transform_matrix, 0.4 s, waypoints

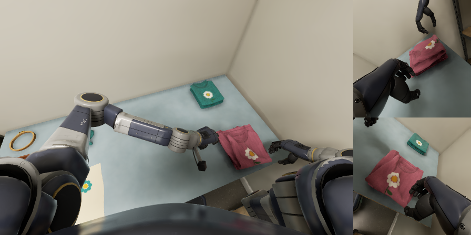R 267 -464 122, -11 6 -99, 94 32 -9, 37, tips 15 21 124, 21 72 125, 4 72 126, -13 73 122, -27 75 109. L 316 -149 142, 8 -16 -98, -42 89 -17, 40, tips 15 -20 124, 21 -74 125, 4 -75 125, -13 -75 122, -28 -77 109. Base. Head 0 58. Camera 102 -2 730, 53 0 -85, 0 -100 0
right matrix: -0.310 0.944 -0.112 0.267 0.946 0.318 0.064 -0.464 0.096 -0.086 -0.992 0.122; gripper: 0.037; thumb: 0.015 0.021 0.124; index: 0.021 0.072 0.125; middle: 0.004 0.072 0.126; ring: -0.013 0.073 0.122; little: -0.027 0.075 0.109
left matrix: -0.903 -0.422 0.077 0.316 -0.429 0.889 -0.157 -0.149 -0.003 -0.175 -0.985 0.142; gripper: 0.040; thumb: 0.015 -0.020 0.124; index: 0.021 -0.074 0.125; middle: 0.004 -0.075 0.125; ring: -0.013 -0.075 0.122; little: -0.028 -0.077 0.109
base: 0.000 0.000 0.000
head: -0.001 1.012

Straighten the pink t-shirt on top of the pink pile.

right matrix: -0.263 0.965 -0.023 0.327 0.960 0.263 0.099 -0.466 0.102 0.004 -0.995 0.152; gripper: 0.036; index: 0.021 0.073 0.125
left matrix: -0.904 -0.421 0.077 0.316 -0.428 0.890 -0.155 -0.149 -0.003 -0.173 -0.985 0.142; ring: -0.013 -0.074 0.122; little: -0.027 -0.077 0.109
